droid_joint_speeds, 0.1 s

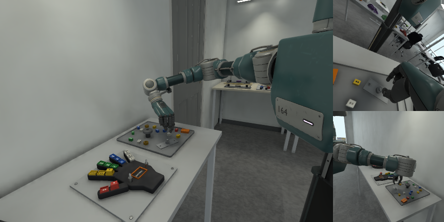R joints 73 74 -86 88 123 -95 -116, 395 -351 81, -4 5 -100, -61 79 6, 10, tips 15 29 124, 16 65 125, 6 44 74, -10 40 66, -22 39 59. Torso joints 721. Base. Camera 385 355 407, 2 -95 -31, -100 -1 -3

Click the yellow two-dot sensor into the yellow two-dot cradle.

[-0.24, 0.29, -0.06, -0.06, -0.21, -0.15, -0.75, 0.89, 0.000, 0.000, 0.000, 0.000, 0.000, 0.000, 0.000, 0.000, 0.000, 0.000, 0.000, 0.000, 0.000, 0.000, 0.000, 0.000, 0.000, 0.000, 0.00]
